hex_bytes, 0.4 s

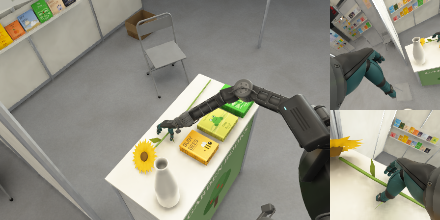R -134 1386 935, -22 96 -16, -84 -11 54, 73, tips 15 2 124, 21 91 125, 4 91 126, -13 91 121. L 56 811 201, -2 100 4, 94 3 -33, 96, tips 15 12 123, 21 -106 124, 4 -106 125, -13 -107 122. Base. Camera 2452, -7 77 63, 100 10 0

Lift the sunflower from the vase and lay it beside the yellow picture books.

82580A7528008008003CD800800800800800800800800800800800800800800800800800800000800800800800800800800800800800800800800800800
